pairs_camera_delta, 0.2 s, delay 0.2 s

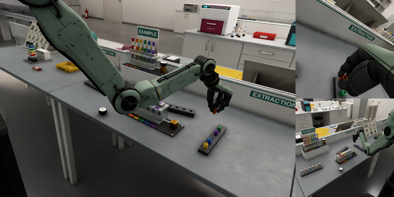R 318 47 987, -4 89 45, 91 -16 38, 4, tips 20 45 147, 31 67 150, 7 69 149, -13 49 72. Base. Camera 587, 5 -89 -45

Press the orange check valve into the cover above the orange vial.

position x=-89 y=-51 z=+7 rotation rx=+0.9 ry=-6.2 rz=-3.0 grip=-4 thumb thumb_x=+2 thumb_y=+18 thumb_z=-7 index index_x=-2 index_y=-11 index_z=-4 middle middle_x=+0 middle_y=-8 middle_z=-4 ring ring_x=+0 ring_y=+1 ring_z=-4 | base forward=+0 left=+0 turn_left=+0.0
